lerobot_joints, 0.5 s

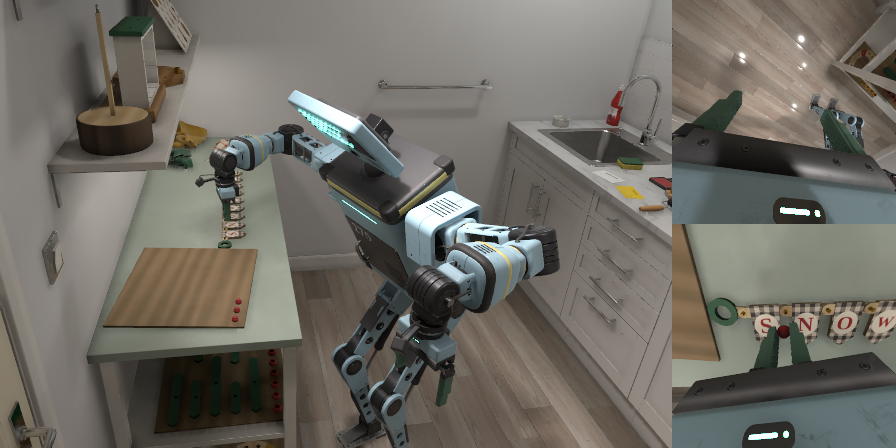R joints 97 96 -69 115 92 -90 31, 363 -514 66, -1 0 -100, -21 -98 1, 16. L joints 17 114 12 85 114 -92 0, 428 579 214, 0 0 -100, 0 -100 0, 110. Torso joints 395. Base. Camera 1034 1158 977, -50 -73 -47, -84 55 4
{"right_j1.pos": 96.6, "right_j2.pos": 95.7, "right_j3.pos": -69.2, "right_j4.pos": 114.6, "right_j5.pos": 91.7, "right_j6.pos": -89.5, "right_j7.pos": 31.4, "right_grip.pos": 15, "left_j1.pos": 17.0, "left_j2.pos": 114.0, "left_j3.pos": 11.7, "left_j4.pos": 85.2, "left_j5.pos": 113.6, "left_j6.pos": -91.8, "left_j7.pos": 0.4, "left_grip.pos": 100, "t1.pos": 395.4, "forward.pos": 0.0, "left.pos": 0.0, "turn_left.pos": 0.0}

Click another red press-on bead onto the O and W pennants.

{"right_j1.pos": 100.1, "right_j2.pos": 103.4, "right_j3.pos": -76.5, "right_j4.pos": 99.5, "right_j5.pos": 92.6, "right_j6.pos": -86.6, "right_j7.pos": 18.7, "right_grip.pos": 0, "left_j1.pos": 16.7, "left_j2.pos": 114.1, "left_j3.pos": 11.7, "left_j4.pos": 85.2, "left_j5.pos": 113.6, "left_j6.pos": -91.7, "left_j7.pos": 0.4, "left_grip.pos": 100, "t1.pos": 396.1, "forward.pos": -0.1, "left.pos": -0.2, "turn_left.pos": 0.0}
